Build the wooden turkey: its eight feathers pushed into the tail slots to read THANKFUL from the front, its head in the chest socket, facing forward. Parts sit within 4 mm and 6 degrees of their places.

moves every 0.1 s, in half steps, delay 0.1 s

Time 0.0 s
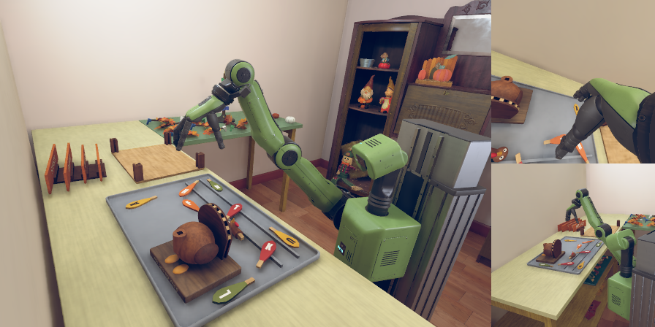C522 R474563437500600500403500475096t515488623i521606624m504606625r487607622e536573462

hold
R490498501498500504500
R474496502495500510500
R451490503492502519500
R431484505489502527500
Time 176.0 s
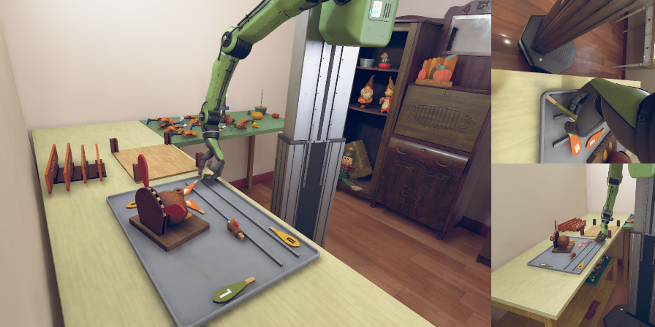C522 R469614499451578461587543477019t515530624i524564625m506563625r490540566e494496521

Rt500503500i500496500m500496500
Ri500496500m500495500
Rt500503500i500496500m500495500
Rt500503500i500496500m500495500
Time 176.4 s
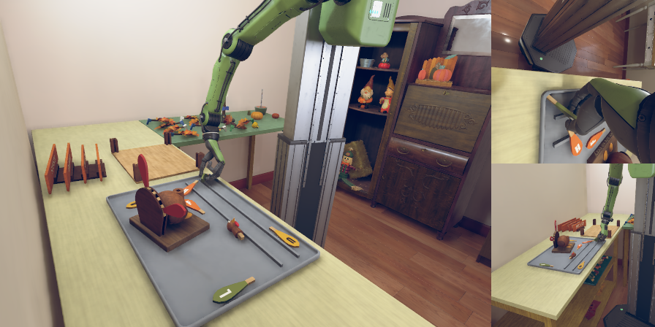C522 R469614499450577460587544477012t515532624i524560625m506559625r490540566e494496520

Rt500503500i500496500m500495500
Rt500503500i500495500m500495500
Rt500499500i500495500m500500499
Rt500501500i500499500m500499499
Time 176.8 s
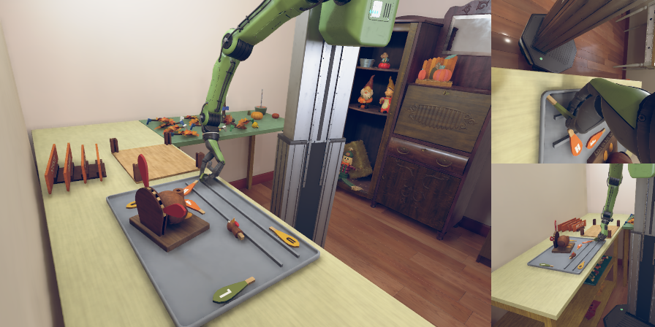C522 R469614499450577460587544477005t515534624i524555626m506553626r490540566e494496521

R500498500t500507498i499499499m500497498r500500499
Rt501513496i499497498m500494498r500500497
Rt501513496i499495498
Rm499493497r500500497
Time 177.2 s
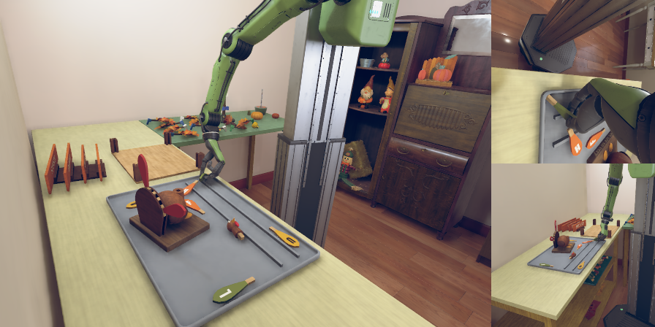C522 R469614499450577460587544477003t515536624i524555625m506553625r490540564e494496521

Ri499495498r500500497
R500498500
R500488496501498497500r500500497
R498474488502498495500
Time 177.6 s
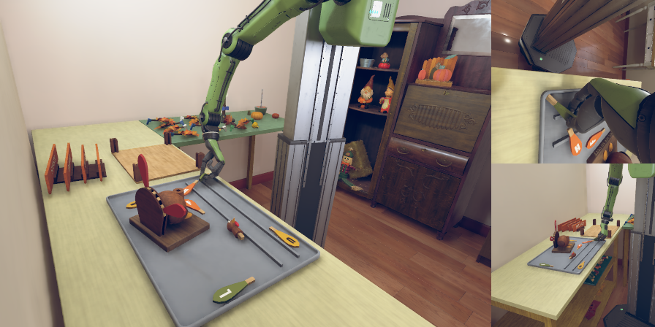C522 R469614499450577460587544477002t515536624i524554625m506553625r490540561e494496521

R486466473498500490500r500501497
R477464451496504484500
R468470422498516479500
R463480398505530479500r500501499
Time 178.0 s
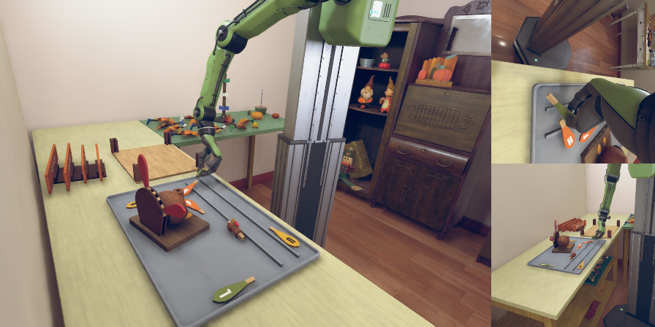C522 R466607491457581461590536475002t515536624i524554625m506553625r490541557e485489515

R476496393516542492500
R500504406523550504500
R523506436524556512500t502511496m500493496r500501499
R538504471521558516500
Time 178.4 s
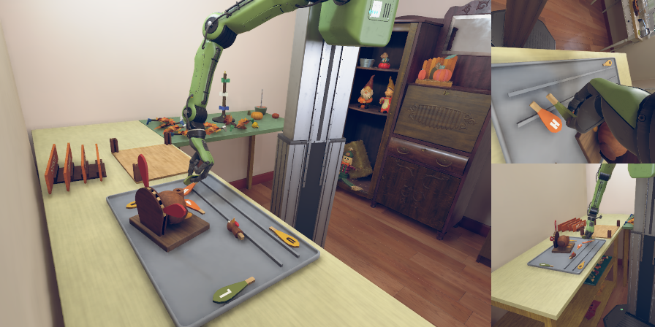C522 R462606473453586481582535455002t515536624i524554625m506553625r490542557e479486507

R551504510519560510500
R552508536512556504500
R535522536504536500500
R514534520499514498500
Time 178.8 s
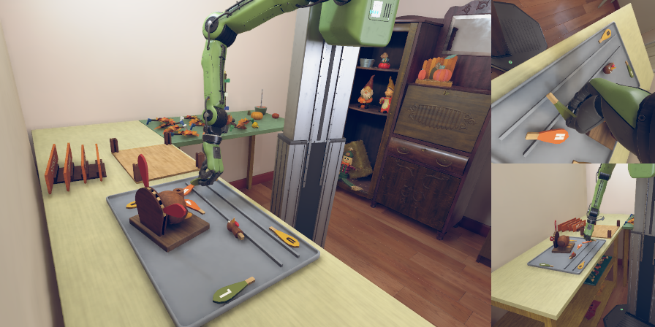C522 R473608475447583517552548429002t516536624i524554625m506552625r490543556e482488510

R504524509
R501508502
R500500500500500500500
hold
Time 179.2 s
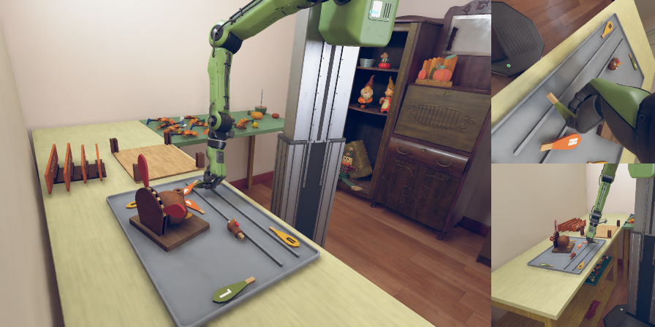C522 R474612477448583518550547427002t516536624i524554625m506552625r490543556e484491511

hold
R503506503500494500500
R506512504498488501500
R505514502
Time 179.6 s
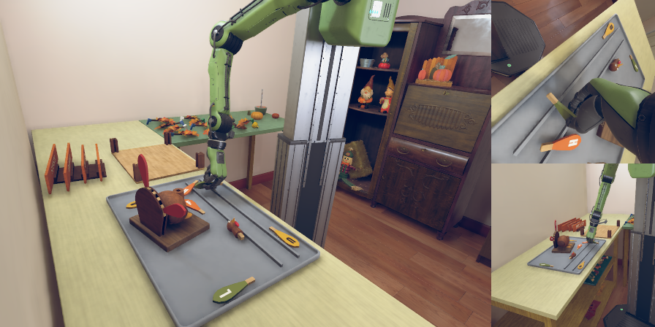C522 R474613477447584516552547428002t516536624i524554625m506552625r490543556e485492511

R503512501
R503508501
R501504502t500508498i499496499m500495498
R500502500t500503499i500499499m500498499
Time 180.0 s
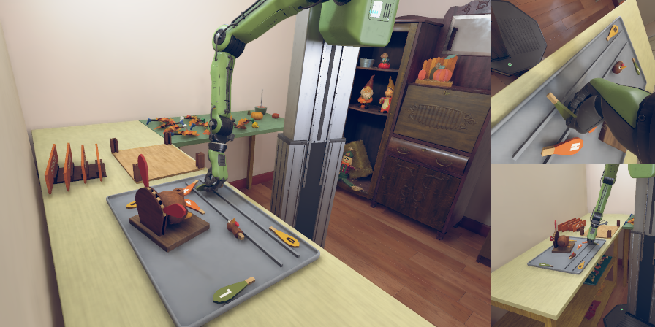C522 R474615478447583514553546429002t516536624i524555625m506552625r490543556e487495512

R501502497t500499500i500501500m500501500
R503502497500500500500t500498500i500502500m500502500
R503504497t500497500i500503500m500503500
R504504494t500496500i500505500m500504500
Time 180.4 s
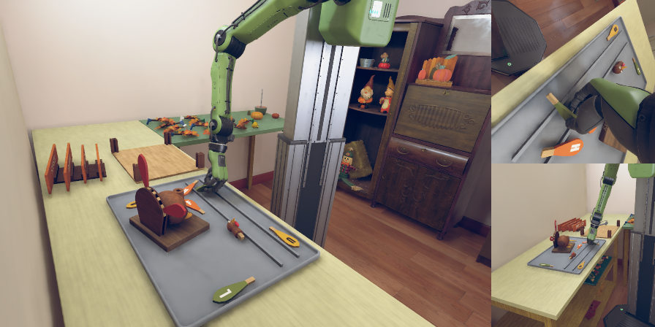C522 R475615477447583514553546429007t515534624i524557625m507555625r490543556e488495512

R505504492500500500500t500488500i500513500m500515500r500498504
R505500492t500485500i500516500m500519500r500497506
R507498491500500500500t500489500i500513500r500498507
R508492488i500509501r500500506
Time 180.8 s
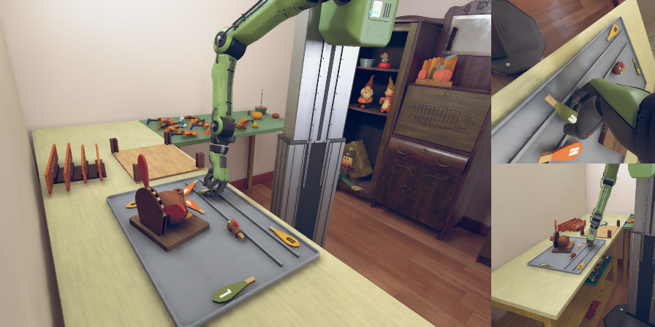C522 R476616476446583514553546429034t515521624i524569625m507571625r490540561e488496512

R510486488i500508501
R506474493502498499500i500506501r500500502
R503468497i500501500
R499476498502500499500i500498500r500500501
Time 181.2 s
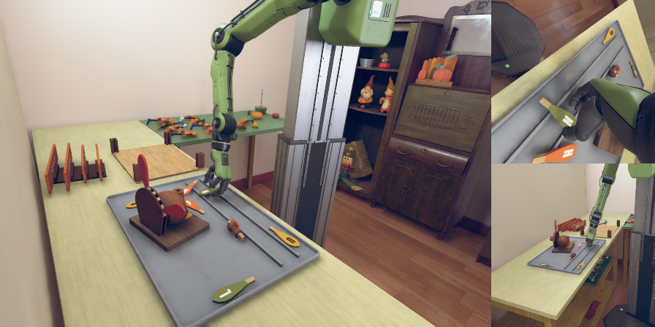C522 R477611474447583514554546430043t515518624i524578626m507575625r490540565e485492511

hold
hold
hold
R496494491496500495500
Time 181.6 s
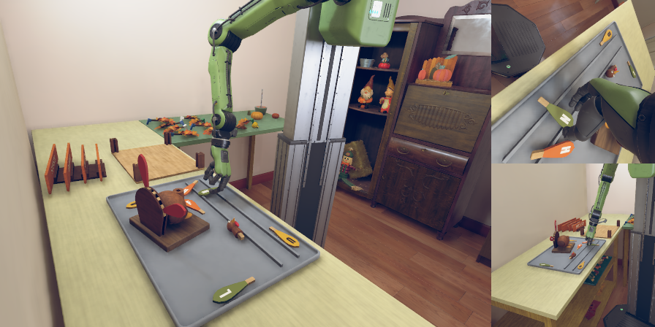C522 R477610474447583515554547430042t515518624i524575626m507575625r490540566e484491511

R491488482495498491500
R488484479494498490500
R488486479494498490500
R493492488495498493500
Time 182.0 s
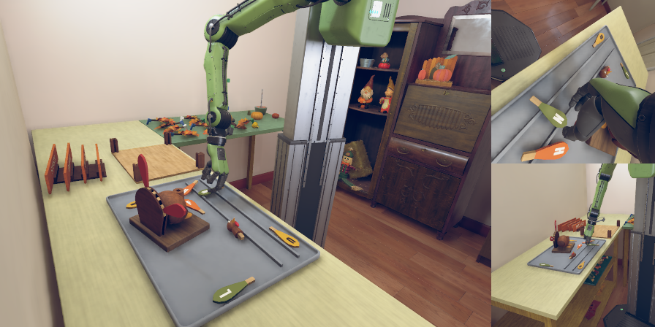C522 R475607469453587510558540429042t515518624i524575626m507575625r490540566e480487507

hold
hold
hold
Rt500497501i499504501m499496498
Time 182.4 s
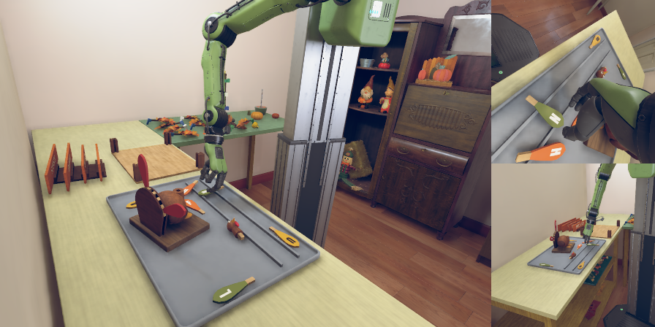C522 R475607469454588509559538429042t515518624i524575626m507575625r490540566e479487507

Rt500488502i497514502m498483488
Rt500478501i496520501m499470468
Rt501478499i495523497m501476459
Rt500483497i494516496m501488466
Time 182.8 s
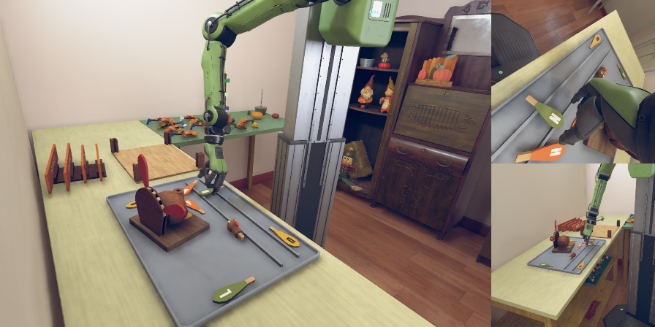C522 R475607469453588509559538429060t515497625i519598627m505546593r490540566e480487507

Rm501498486
Rm500499494
Rm500500496
Rt500499500
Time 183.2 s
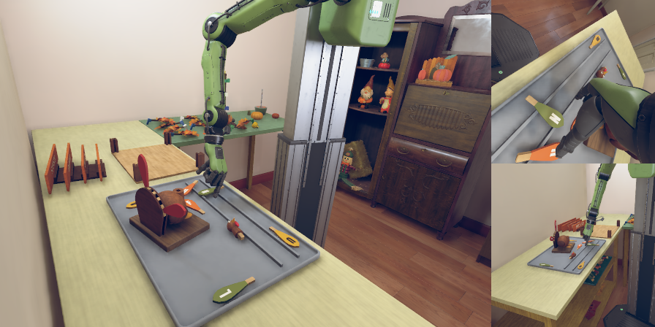C522 R475607469453588509559538429070t515489623i515605624m506543577r490540566e480487507

hold
R499498498499500498500t500508501i500496501
R496494491494500490500t500513501i500488501
R493490488490500480500t500514501i500488501
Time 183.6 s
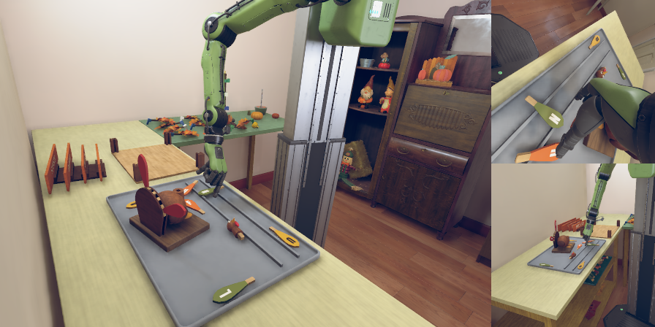C522 R475606468456590508560535428062t515494624i515599626m506543574r490540566e479486506

R487492499487502471500i500490500
R483496522485504465500i500490500
R478496560484506463500t500503499i500489500
R479494591483508468500t500510500i500490500
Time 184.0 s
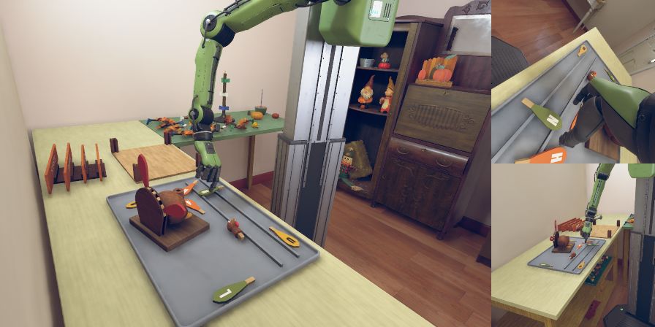C522 R473605470475597500564516425046t515504625i515586626m506543574r490540566e478485505

R485492589487508477500t500511500i500495500
R494492562490506485500t500509500i500495500
R496494529t500498499
R499498509t500502500i500492499m500500499r500500499
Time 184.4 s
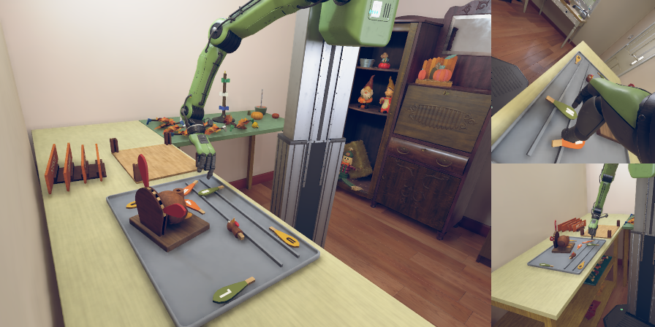C522 R470604486491599492561499421030t515515625i515577626m506543574r490540566e484490511

Rt500503500i500499500m500500501r500499500
Rm500500501
Ri500499500r500500501 B500500501
Rt500502500i500501500 B500500511
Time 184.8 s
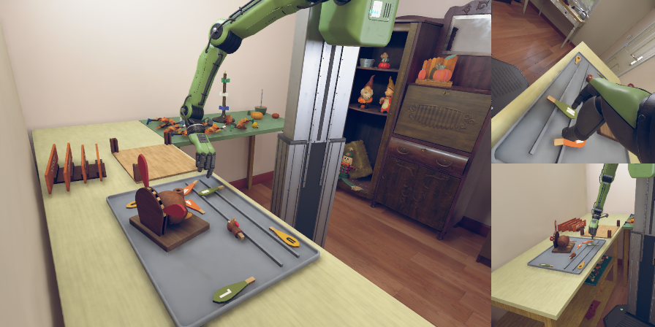C522 R470604486491599492561499421027t515517625i515575626m506543575r490540566e484490512

B500500526
B500500539
Rr500500499 B500500537
R501498497 B500500524
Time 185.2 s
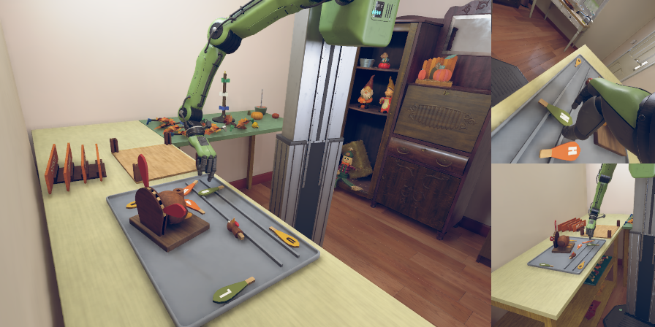C522 R473604476492599491568499427026t515518625i515576626m506543575r490540566e484490503

hold
R499500504
hold
hold
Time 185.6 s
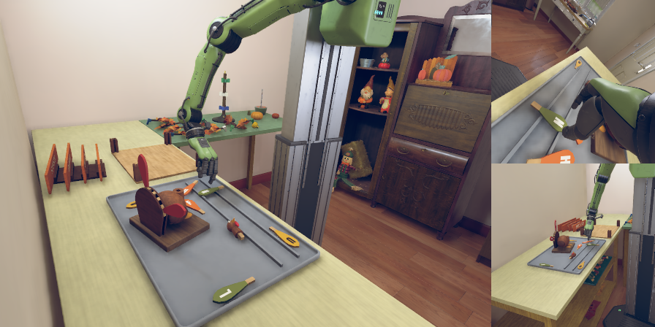C522 R473604474492599491569499428026t515518625i515576626m506543575r490540566e484490501

hold
hold
R500506500499502502500
R499514498
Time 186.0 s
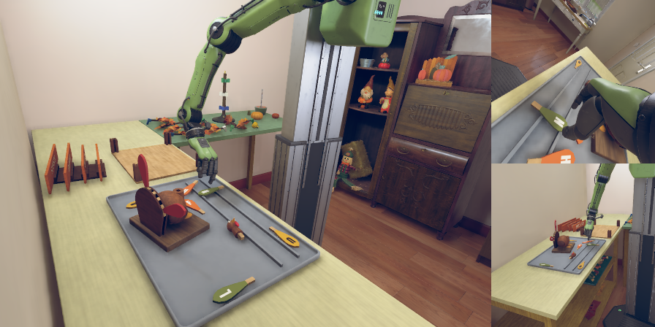C522 R473604474492599491569500428026t515518625i515576626m506543575r490540566e484490501

R501520498495502505500
R502522499495502505500
R501514502
hold
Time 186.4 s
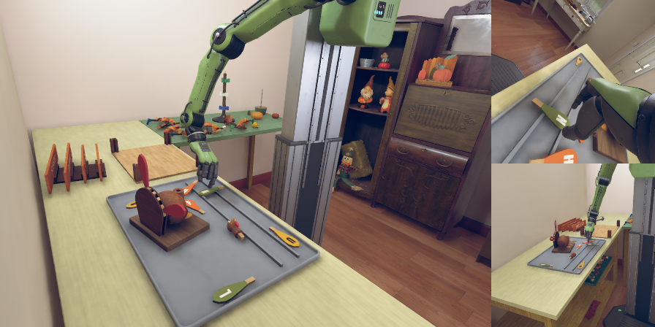C522 R473608474488599489568500426026t515518625i515576626m506543575r490540566e487495502

R500500500
hold
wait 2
R500516500497502503500
R498530501496504507500
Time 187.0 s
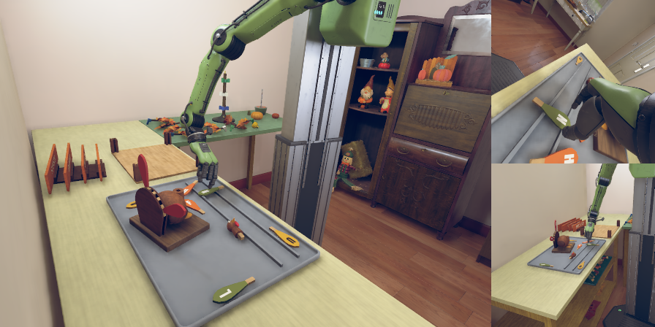C522 R473608474488599489568500426026t515518625i515576626m506543575r490540566e487495502

R500536500494504508500
R500532500494502508500
R502524501496500507500
R501514502497500505500t500505500i500495500
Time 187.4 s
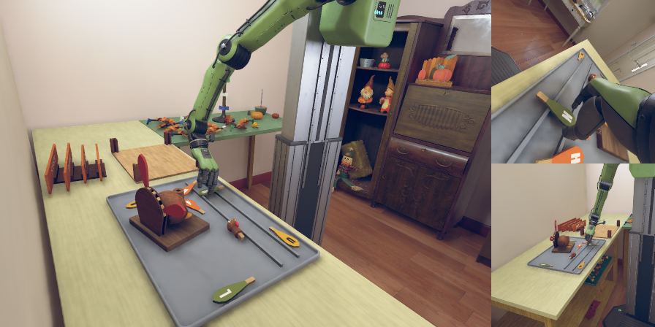C522 R472616474482597484566500425026t515518625i515576626m506543575r490540566e494504500

R501508502t500509500i500491500
Rt500506499i500494499m500500499
Rt500503500i500497500
R499500498t500504499i500495499
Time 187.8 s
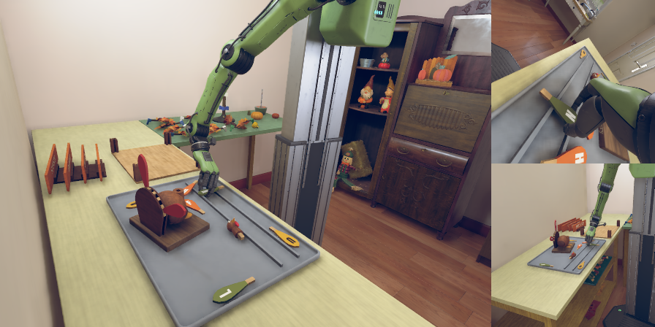C522 R472617474481597483566500425018t515524625i515570626m506543574r490540566e495506500

Rt501509498i501490498m500500497r500500498
Rt501514497i501486497r500500497
Rt501513497m500500497r500500497
Rt501513497i502486497m500500497r500500497
R500498500t501516496i502484496m500500497r500500497
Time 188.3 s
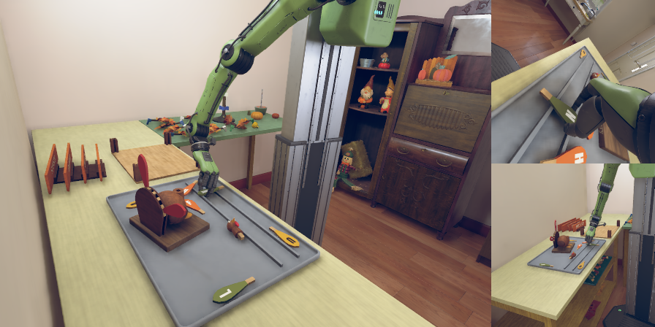C522 R472617474480597483566500425017t515524624i515568626m506543570r490540562e495506499

R498490501501498498500t502523493i504477492m500500497r500500497
R498480499503498495500t502524493i504476492m500500497r500501497
R502466491502494493500t502525492i503475491m500500497r500501497
R509458481500488492500m500500497
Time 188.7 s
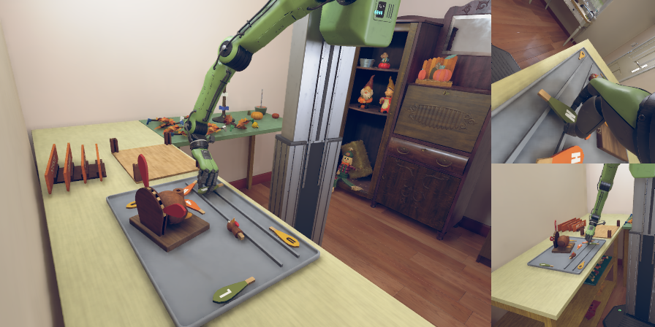C522 R472613473484597484567499426016t515525624i516568625m506544566r490541558e491501501

R522458457488476493500
R535460435476466494500m500501498r500501499
R538466426468464496500
R537474430467468499500
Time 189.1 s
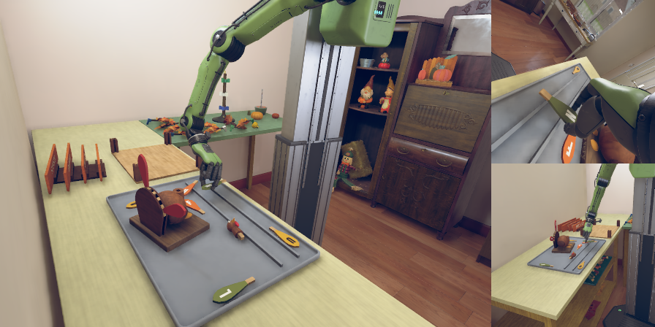C522 R478606463492595471580489441016t515525624i515568625m506544563r490542557e487496499

R531480444473476499500m500501499r500501499
R519486462482484501500
R509492481490492501500
R504498493
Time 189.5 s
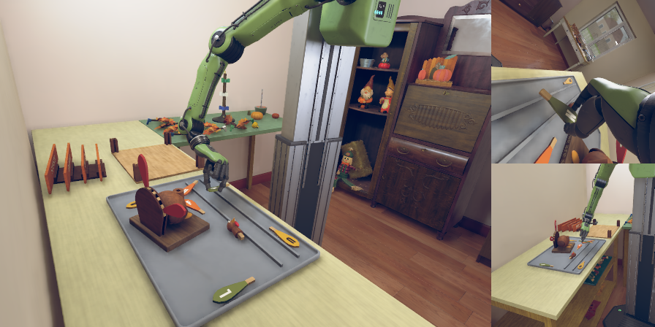C522 R483602451498589454588480457017t515525624i515568625m506545562r490543556e486497495

R502500499498500501500
hold
R501500502500500500500
hold
B500500493
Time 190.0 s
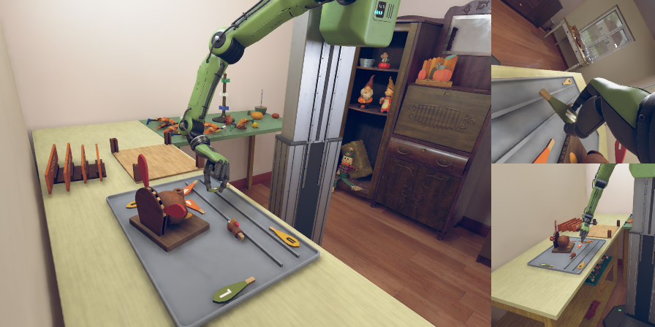C522 R484602451498588453588479458017t515525624i515568625m506545562r490543556e486498495

B500500481
R499500502 B500500466
B500500453
B500500442
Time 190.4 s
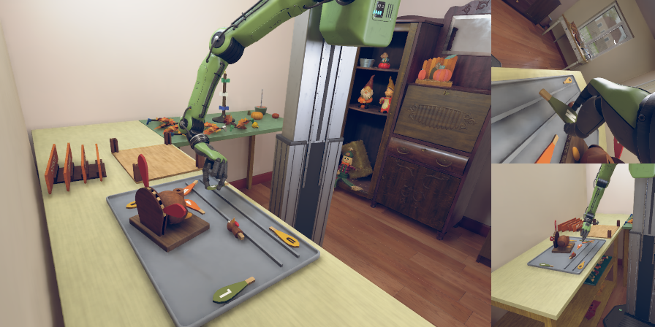C522 R480602458495588453585480452017t515525624i515568625m506545562r490543556e486498504

B500500434
R501500502 B500500428
B500500425
B500500423
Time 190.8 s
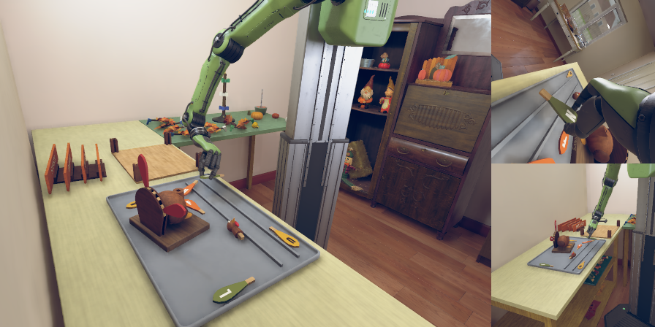C522 R473602480486588455574479436017t515525624i515568625m506545562r490543556e488498524

B500500425
B500500430
R500500500 B500500437
B500500445
